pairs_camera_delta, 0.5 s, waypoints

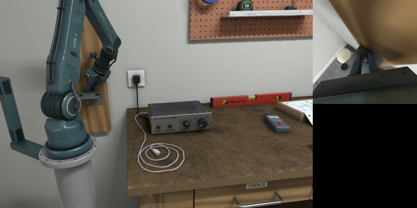R -311 -76 1037, -51 61 61, 57 -29 77, 19. Camera 1271, -3 -94 -34

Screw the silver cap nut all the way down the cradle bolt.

position x=+0 y=+0 z=+0 rotation rx=+0.6 ry=+22.9 rz=+8.3 grip=-11
